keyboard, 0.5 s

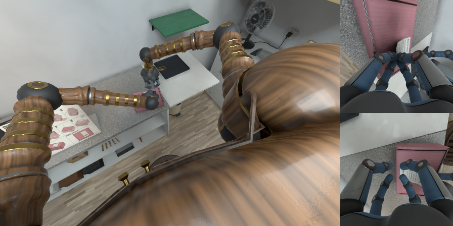R -144 706 640, -3 99 12, -48 9 -87, 34, tips 0 -27 179, 27 0 179, 0 27 179, -27 0 179. L -157 738 524, -19 74 64, -83 -47 30, 2, tips 0 13 177, 9 2 179, -1 -8 179, -12 1 178. Base. Camera 848, 0 88 47, 100 0 0

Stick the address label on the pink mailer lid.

R> a5 s1 L> f2 s1 x2
